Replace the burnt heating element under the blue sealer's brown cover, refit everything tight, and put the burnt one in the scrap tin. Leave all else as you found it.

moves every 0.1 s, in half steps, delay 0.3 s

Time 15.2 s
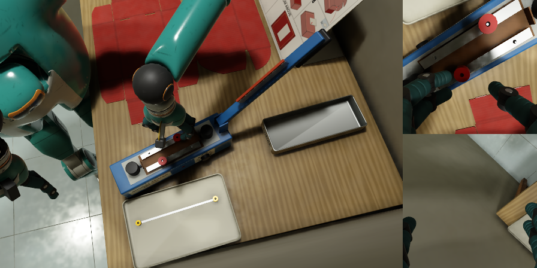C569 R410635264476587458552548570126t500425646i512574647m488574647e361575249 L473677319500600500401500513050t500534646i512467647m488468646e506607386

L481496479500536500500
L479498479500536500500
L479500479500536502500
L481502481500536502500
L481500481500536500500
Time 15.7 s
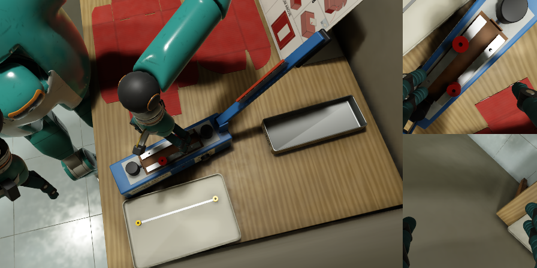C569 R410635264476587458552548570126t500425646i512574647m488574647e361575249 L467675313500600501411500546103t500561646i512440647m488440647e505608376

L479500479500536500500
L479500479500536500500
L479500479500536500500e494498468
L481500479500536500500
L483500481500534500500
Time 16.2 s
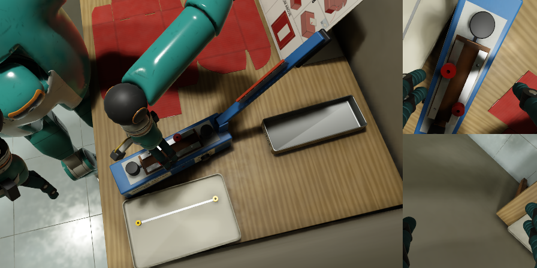C569 R410635264476587458552548570126t500425646i512574647m488574647e361575249 L462675308500600501429499571104t500561646i512440647m488440647e505610370

L485500485500528500500
hold
L498500498500504500500
hold
hold
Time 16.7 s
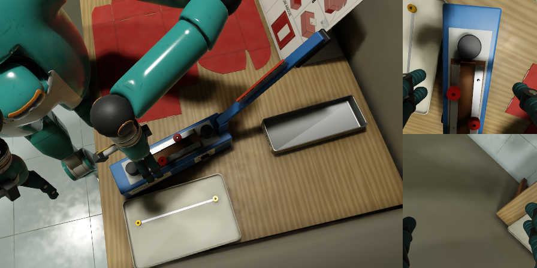C569 R410635264476587458552548570126t500425646i512574647m488574647e361575249 L457675303500600501453499588104t500561646i512440647m488440647e503610362

L500516500
L498532498
L498548496
L500554496498500500500
L500550496
L500542496
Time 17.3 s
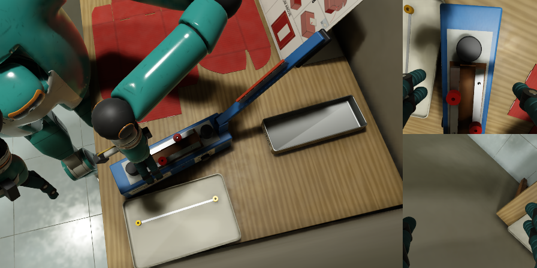C569 R410635264476587458552548570126t500425646i512574647m488574647e361575249 L457679303500600501454499589104t500561646i512440647m488440647e503612361

L500534498
L500524498
L500512500
hold
hold
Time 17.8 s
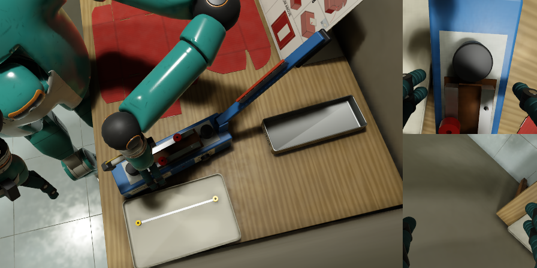C569 R410635264476587458552548570126t500425646i512574647m488574647e361575249 L457692302500600500454500589104t500561646i512440647m488440647e502620360

L500500500t500494500i500503500m500504500
Lt500486500i500511500m500512500
Lt500488500m500512500
Li500511500m500512500
Lt500508500i500511500m500512500
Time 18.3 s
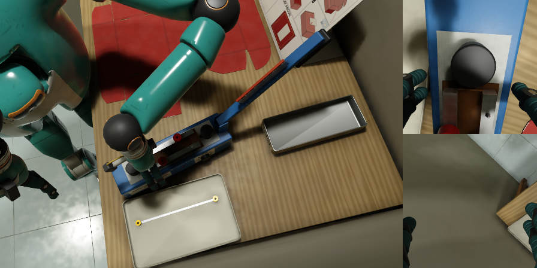C569 R410635264476587458552548570126t500425646i512574647m488574647e361575249 L457693302500600500454500589094t500555646i512444647m488445647e502620360

Lt500507500i500499500m500501500
L498500500500502500500t500492501i500508500m500509500
L498500502t500475499i500517499m500518499
Lt500466496i500525497m500526497
Li500525497m500526497
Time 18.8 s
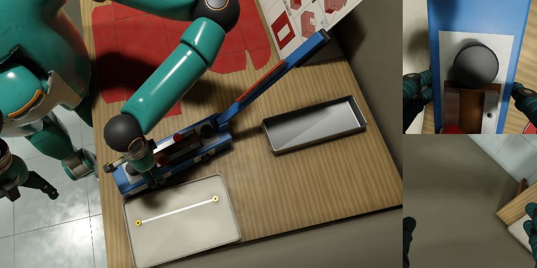C569 R410635264476587458552548570126t500425646i512574647m488574647e361575249 L457693302500600500454500589085t500554646i512452647m488453647e502620360

Lt500466494i500530495m500531495
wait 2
L494500508500506500500t500466494
L491500516500514500500
L489500523500520500500
L485500529500524500500
L483500529502526500500
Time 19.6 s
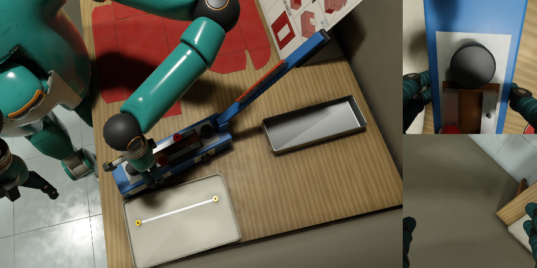C569 R410635264476587458552548570126t500425646i512574647m488574647e361575249 L457693302500600500456500590079t500549646i512453647m488453647e502620361

L485500529502526500500
L485500527500524502500
L487500523500524502500
L489500517t500468494i500533495m500532495
L491500510502512500500
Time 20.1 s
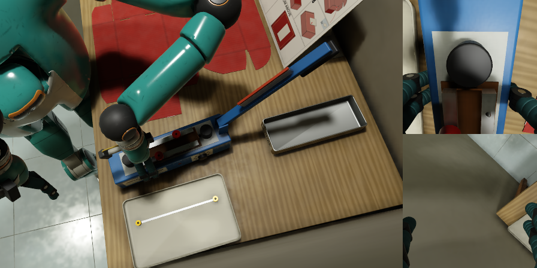C569 R410635264476587458552548570126t500425646i512574647m488574647e361575249 L454693308500600499472501596079t500548646i512452647m488453647e503620364

hold
hold
L494500506500512500500
L494500506500516500500
L496500506500518502500
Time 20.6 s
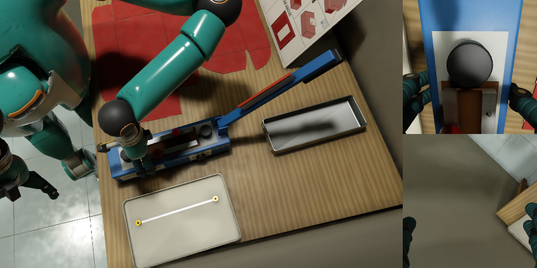C569 R410635264476587458552548570126t500425646i512574647m488574647e361575249 L453693310500600500476500597079t500548646i512452647m488453647e503620364

L496500506500518502500t500475497i500525497m500524497
L496500504500516500500t500491500i500508500m500508500
Lt500501500i500499500m500499500
Lt500501500i500498500m500497500
Lt500502500i500497500m500496500
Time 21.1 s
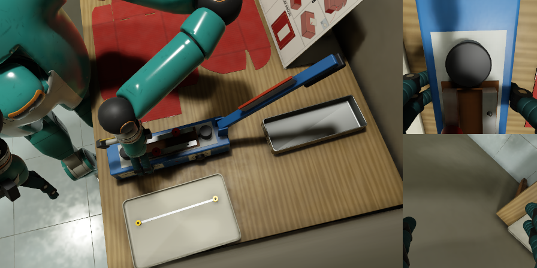C569 R410635264476587458552548570126t500425646i512574647m488574647e361575249 L453693311500600499483501599079t500549646i512452647m488454647e503619365

Lt500503500i500497500m500496500
Lt500509500i500492500m500492500
Lt500507500i500494500
Lt500504500i500497500m500496500
hold
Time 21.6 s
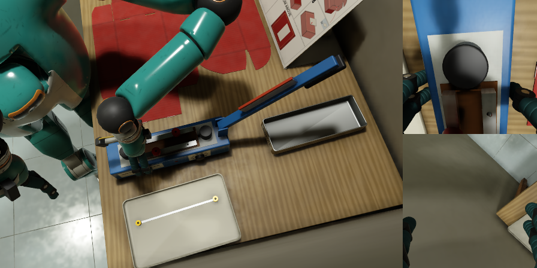C569 R410635264476587458552548570126t500425646i512574647m488574647e361575249 L453693311500600500488500599091t500555646i512446647m488447647e503619365

hold
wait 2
L500482500
L500466500t500495500i500504500m500504500
L500454500t500487500i500512500m500511500
L502452500m500511500
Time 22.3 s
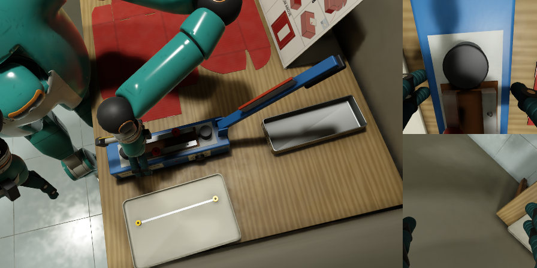C569 R410635264476587458552548570126t500425646i512574647m488574647e361575249 L453692311500600500488500599098t500558646i512443647m488444647e503619365

L502454502502498500500i500512500m500511500e500466502
L502462502502494500500t500496500i500512500m500512500e502470504
L508470504500482500500t500497500i500512500m500512500
L512478507500472502500t500495500i500512500m500512500
L518482507500468500500t500493500i500512500m500512500
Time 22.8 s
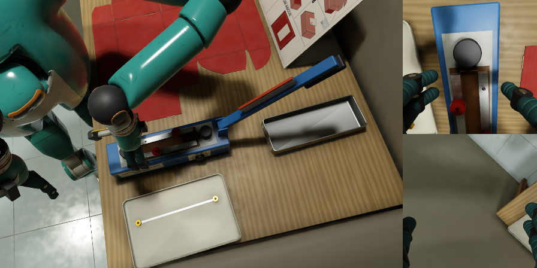C569 R410635264476587458552548570126t500425646i512574647m488574647e361575249 L453680311500600500487500599073t500546646i512456647m488456647e504612365

L524488509500466500500t500489500i500512500m500512500
L527496511500466500500t500488500i500505500m500506500
L527500513500466500500t500488500i500506500m500505500
L527502511500466500500t500498500i500502500m500502500
L527502511500466500500t500495498i500508498m500507498
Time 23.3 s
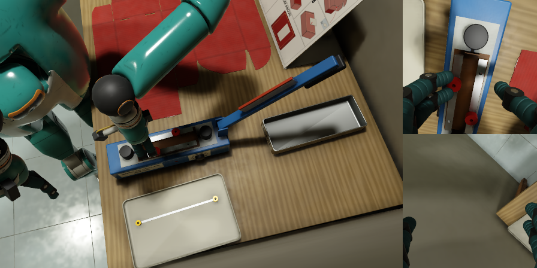C569 R410635264476587458552548570126t500425646i512574647m488574647e361575249 L458675313500600500461500592045t500536646i512474647m488474647e505608370

L527502513500466500500t500496500i500501500m500501500
L527500513500466500500t500493499i500503499m500504499
L527500511500466500500t500487497i500508498m500509498
L525502511500466500500t500498500i500501500m500501500
L527502513500466500500i500496501m500496501
